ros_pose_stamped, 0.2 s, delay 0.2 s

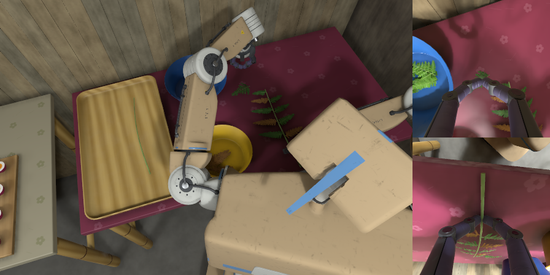R 339 8 17, 35 23 -91, -54 84 0, 0, tips 0 -8 146, 0 9 146. L 601 241 118, 27 -3 -96, 20 -98 8, 0, tips 0 8 145, 0 -5 146. Base. Camera -167 151 949, 46 16 -88, 23 -97 -6
right_pose: {position: {x: 0.3388, y: 0.0075, z: 0.0168}, orientation: {x: -0.274, y: 0.938, z: 0.061, w: 0.204}}
right_gripper: {position: 0.0003}
right_thumb: {thumb_x: 0.0000, thumb_y: -0.0075, thumb_z: 0.1458}
right_index: {index_x: 0.0000, index_y: 0.0093, index_z: 0.1462}
left_pose: {position: {x: 0.6010, y: 0.2407, z: 0.1183}, orientation: {x: 0.985, y: 0.104, z: 0.133, w: 0.027}}
left_gripper: {position: 0.0000}
left_thumb: {thumb_x: 0.0000, thumb_y: 0.0084, thumb_z: 0.1451}
left_index: {index_x: 0.0000, index_y: -0.0052, index_z: 0.1459}
base: {forward: 0.0000, left: 0.0000, turn_left: 0.000}

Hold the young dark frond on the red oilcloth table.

right_pose: {position: {x: 0.3391, y: 0.0076, z: 0.0169}, orientation: {x: -0.274, y: 0.938, z: 0.061, w: 0.204}}
right_gripper: {position: 0.0000}
right_thumb: {thumb_x: 0.0000, thumb_y: -0.0010, thumb_z: 0.1427}
right_index: {index_x: 0.0000, index_y: -0.0001, index_z: 0.1421}
left_pose: {position: {x: 0.5927, y: 0.2197, z: 0.1153}, orientation: {x: 0.982, y: 0.135, z: 0.126, w: 0.032}}
left_gripper: {position: 0.0059}
left_thumb: {thumb_x: 0.0000, thumb_y: 0.0159, thumb_z: 0.1455}
left_index: {index_x: 0.0000, index_y: -0.0132, index_z: 0.1463}
base: {forward: -0.0002, left: 0.0001, turn_left: 0.000}
